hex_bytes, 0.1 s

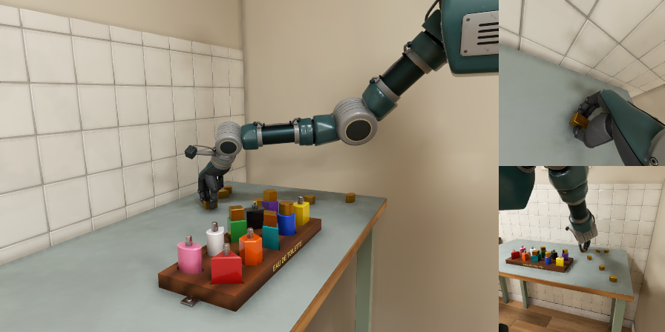R -122 297 1021, 1 100 0, -53 1 85, 16, tips 15 32 124, 23 64 125, 6 63 125, -10 41 57, -22 41 52. Base. Camera 316, 0 18 98, 100 3 0

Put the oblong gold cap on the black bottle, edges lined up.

80D78878B7E97FF6CEFC48008008008008008008008008008008008007FC80B7E9800800800
